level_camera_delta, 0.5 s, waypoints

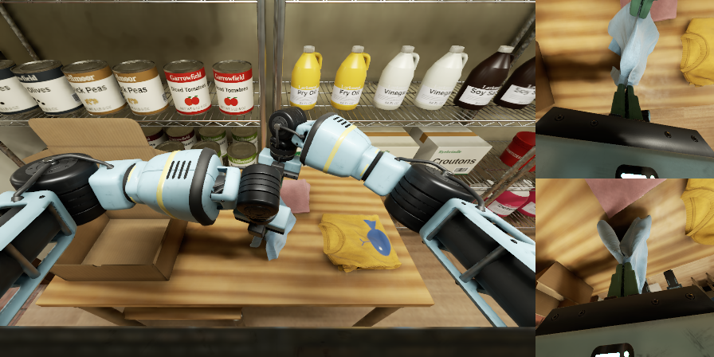R 21 448 409, -13 98 -17, 95 7 -30, 2. L -10 452 292, 2 96 29, 95 8 -31, 3. Base. Head 0 44. Camera 1439, 0 69 72, 100 0 0

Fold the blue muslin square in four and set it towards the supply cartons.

R519478511501525507499 L491479522502524507502 E500500
